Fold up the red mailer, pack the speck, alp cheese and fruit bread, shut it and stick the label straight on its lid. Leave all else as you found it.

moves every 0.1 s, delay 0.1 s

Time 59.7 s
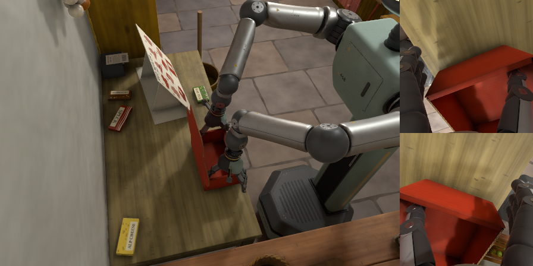C553 R518762458488599508579505561126t500425645i523574646m500574646r477574647e554653510 L531764400492599488403495524126t500575645i523426647m500426647r477426647e585654365

R502499500 L502498501
hold
hold
hold
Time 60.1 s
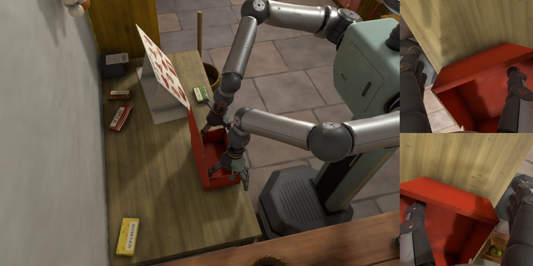C553 R518762458488599508579505561126t500425645i523574646m500574646r477574647e554653509 L531763400492599488403495524126t500576645i523426647m500426647r477426647e585654365

R503498501 L503499500
R504498500 L504499500
hold
R501499500 L502499500
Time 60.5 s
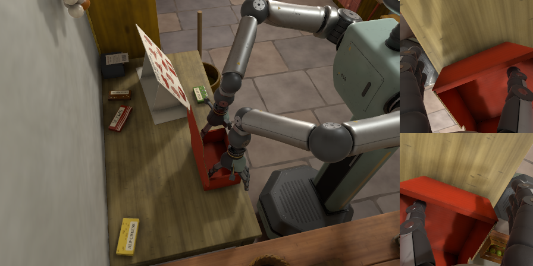C553 R519762458488599508579505561126t500425645i523574646m500574646r477574647e554652510 L532763400492599488403495524126t500576645i523426647m500426647r477426647e585654365

hold
hold
R505482500500502500500t500501500i500499500m500498500r500499500 L507481502500496500500t500499500i500501500m500501500r500501500
R508464501499504500500t500505500i500495500m500495500r500495500 L513464501501493500500t500496500i500505500m500505500r500505500
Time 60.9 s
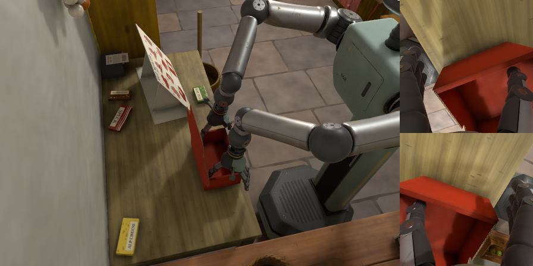C553 R519757458488599508581505559126t500426645i523573647m500573646r477573647e555651510 L533758400493599488402495520126t500575645i523427647m500427647r477427647e586652364

R508454507497508502500t500508500i500492500m500492500r500492500 L516460486501494500500t500492500i500508500m500508500r500508500
R505453514496512503500t500510500i500490500m500490500r500490500e509475525 L516467468500497500500t500490500i500510500m500510500r500510500
R500452518495516504500t500510500i500490500m500490500r500490500 L514473456t500490500i500510500m500510500r500510500
R497453521494518505500t500508500i500490500m500489500r500490500 L513477450t500491500i500510500m500510500r500510500
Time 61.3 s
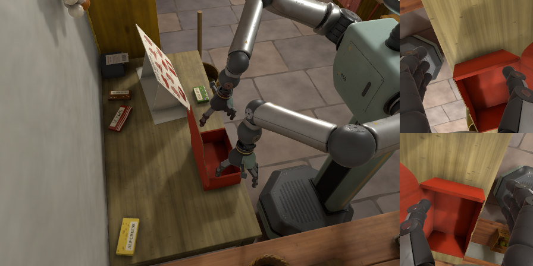C553 R521739463484599504589512544109t500436645i523562647m500562647r477563647e559639522 L539745388493599488401495516110t500565645i523438647m500438647r477438647e594643351

R496453523493519505500t500507500i500489500m500489500r500489500 L513478448t500493500i500510500m500510500r500511500
R496452524493520506500t500506500i500489500m500489500r500489500e519476531 L513479452t500494500i500511500m500511500r500511500e528488471
R497452524493520506500t500506499i500489500m500489500r500489500e522472526 L509487471t500494500i500511500m500511500r500511500
R498452523494519506500t500507499i500495500m500495500r500491500e521478524 L504495492t500493500i500504500m500504500r500504500
